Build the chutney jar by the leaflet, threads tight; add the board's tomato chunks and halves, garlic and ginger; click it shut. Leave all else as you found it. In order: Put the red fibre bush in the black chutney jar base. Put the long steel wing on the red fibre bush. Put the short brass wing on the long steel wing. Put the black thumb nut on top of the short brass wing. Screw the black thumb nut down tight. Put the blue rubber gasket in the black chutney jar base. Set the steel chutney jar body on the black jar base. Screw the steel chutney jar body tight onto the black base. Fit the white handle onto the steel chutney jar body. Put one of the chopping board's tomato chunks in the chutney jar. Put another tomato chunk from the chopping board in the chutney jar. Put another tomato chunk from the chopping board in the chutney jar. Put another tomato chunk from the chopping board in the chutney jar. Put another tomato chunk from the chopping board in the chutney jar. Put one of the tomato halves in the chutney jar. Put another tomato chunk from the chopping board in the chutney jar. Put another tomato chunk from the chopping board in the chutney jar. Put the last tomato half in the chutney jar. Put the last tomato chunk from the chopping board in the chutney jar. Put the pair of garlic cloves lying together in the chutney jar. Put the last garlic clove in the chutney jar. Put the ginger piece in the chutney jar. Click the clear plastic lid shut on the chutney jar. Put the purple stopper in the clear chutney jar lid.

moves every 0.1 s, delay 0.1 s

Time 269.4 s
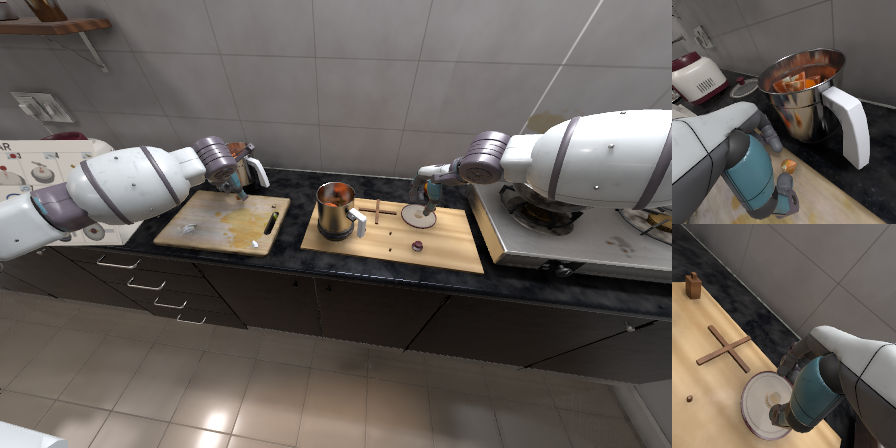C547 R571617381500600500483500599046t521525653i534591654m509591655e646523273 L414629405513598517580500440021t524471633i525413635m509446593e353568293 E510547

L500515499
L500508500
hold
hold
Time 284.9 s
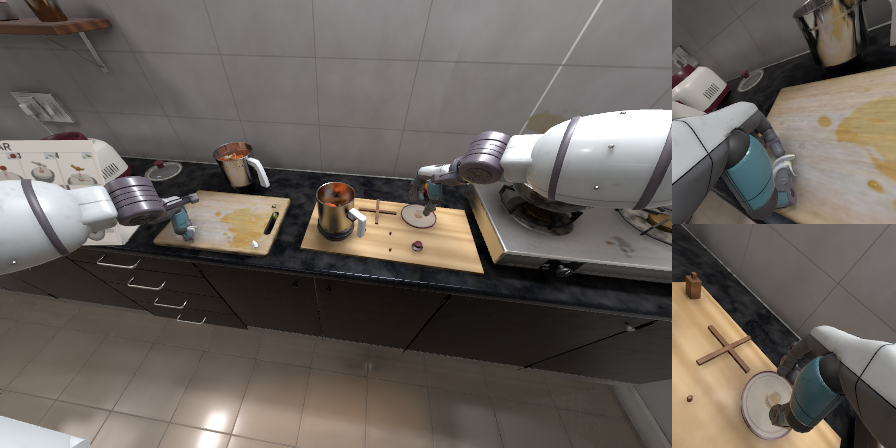C547 R571617381500600500483500599046t521525653i534591654m509591655e646523273 L386632366500600500553500415009t524464633i526424635m509445583e330544257 E510547

L500499500
L500494500
L501485500
L507471501
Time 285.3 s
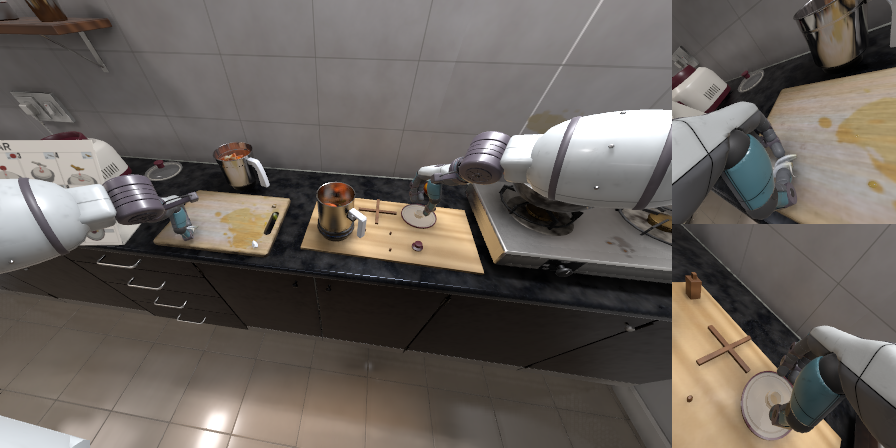C547 R571617381500600500483500599046t521525653i534591654m509591655e646522273 L386629366500600500553500415007t524463633i527425635m509445583e330543256 E510547

L516461501t500497499i500503499
L535463501499503500500i500502500
L553470501499507500500t500498501i500501501m499500510e508510525
L564476501500509500500t500496501i500503501e512515533
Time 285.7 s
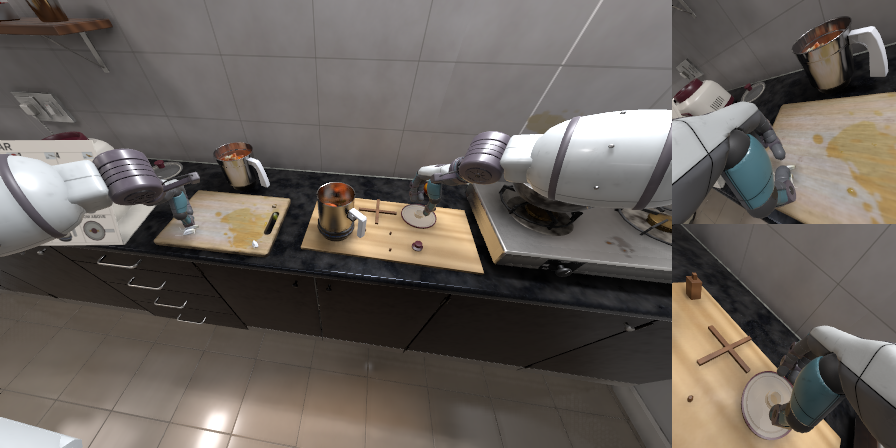C547 R571617381500600500483500599046t521525653i534591654m509591655e646523273 L403613366500600500547500412003t524460633i527428635m509446588e332545261 E510547

L566477502500509501500t500496501i501504501e515516539
L567479500499509500500t500495500i501505500
L567477501499509500500t500495500i501505500
L566479500500509500500t500496500
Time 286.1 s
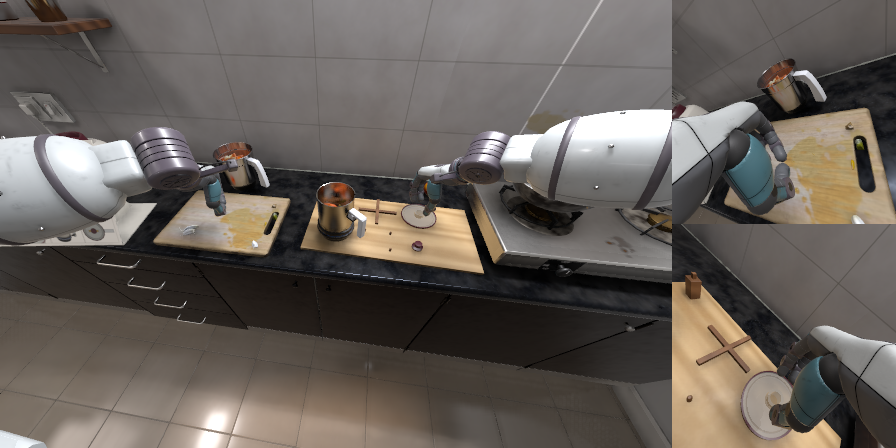C547 R571617381500600500483500599046t521525653i534591654m509591655e646522273 L427605366500600500537500407000t524455633i528433635m508446593e340552278 E510547

L567478501500509500500t500496500e530513549
L567478501500509500500t500496500
L567477501500509500500t500496500
L566479500499509500500t500499499i500502499
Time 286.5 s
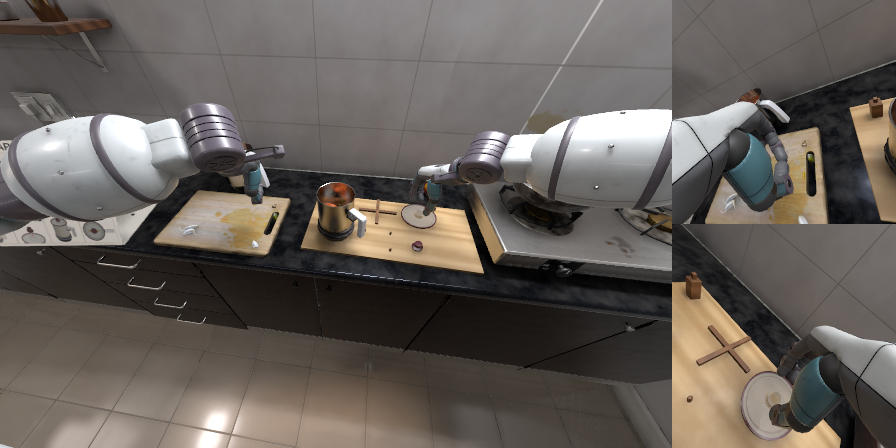C547 R571617381500600500483500599046t521525653i534591654m509591655e646522273 L455596366500600501524501403000t524451634i528434636m508446593e355558299 E510547

L566479500499509500500t500499499i500503499m501500497e547504548
L567484501500507499500m501501496e550502546
L568489500500504499500t500498499e556504545
L567498500500502500500m500500496e560507541
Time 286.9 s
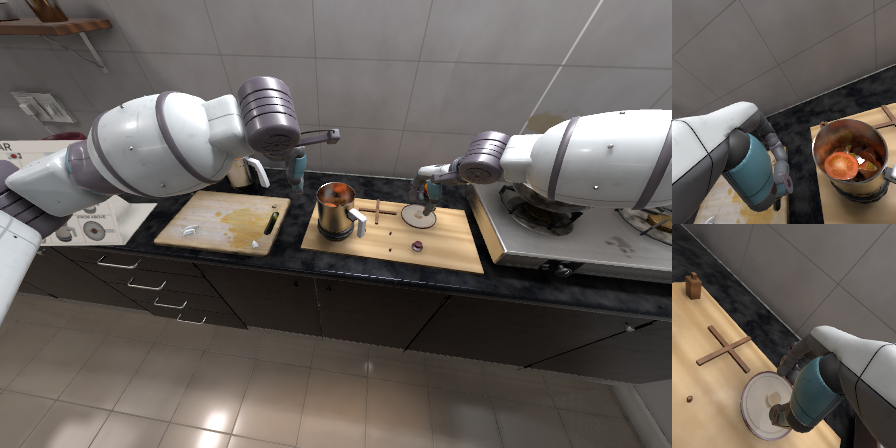C547 R571617381500600500483500599046t521525653i534591654m509591655e646523273 L484589366500600500514500401000t524452633i528435636m509446589e377560319 E510547

L561503500e555508533
L539515500m500499497e535510518
L515525499
L501518500
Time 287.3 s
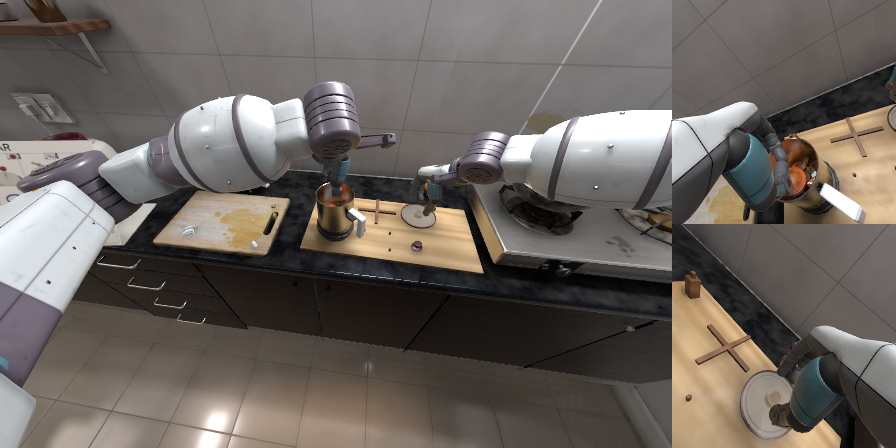C547 R571617381500600500483500599046t521525653i534591654m509591655e645522273 L501595365499600500514500401000t524452633i528435636m509445586e393564328 E510547

L498507500
hold
hold
hold
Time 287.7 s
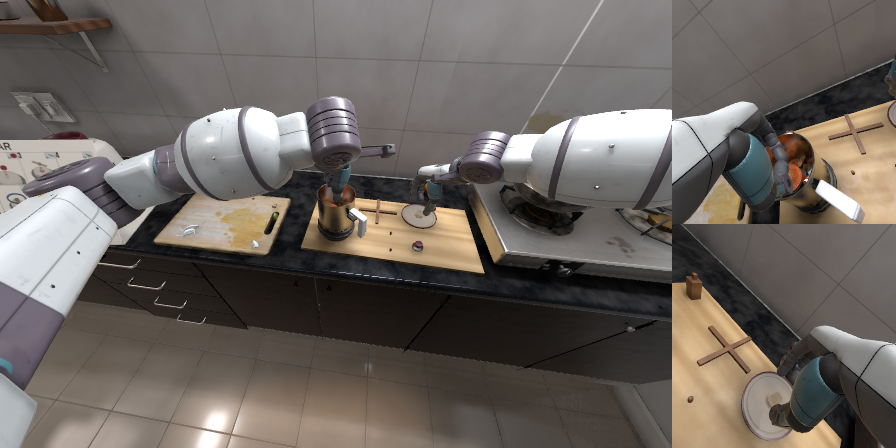C547 R571617381500600500483500599046t521525653i534591654m509591655e646522273 L501596366500600500514500401000t524452633i528435636m509445586e393565327 E510547

Lt500499499
L491495500t500501499i500499499
L478487499500499500500t500510502i499488501m500500502
L461486499500497500500t500518501i497476500m500502505e467489483
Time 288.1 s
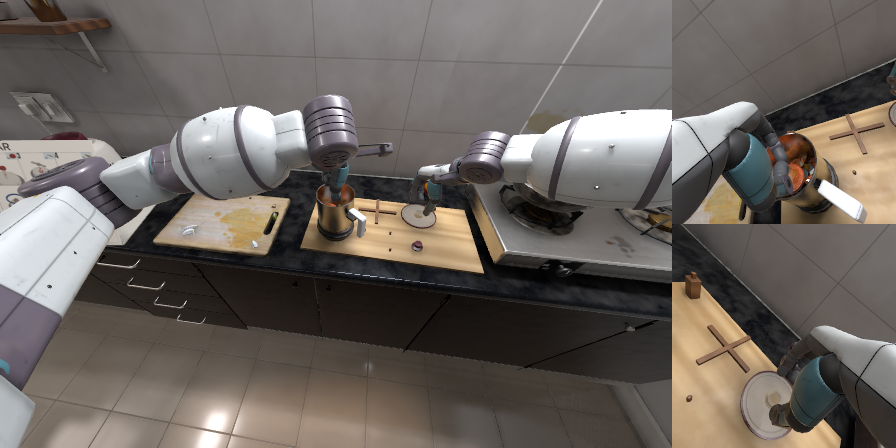C547 R571617381500600500483500599046t521525653i534591654m509591655e646522273 L497593366500600500514500401000t524454633i528433635m509445586e389564326 E510547

L444494498500495500500t500522501i497475500m499500507e453490472
L434502498500494500500e444493462
L431509498499495500500t500509500e443493456
L432510499499496500500t500503499m500500501e444491451
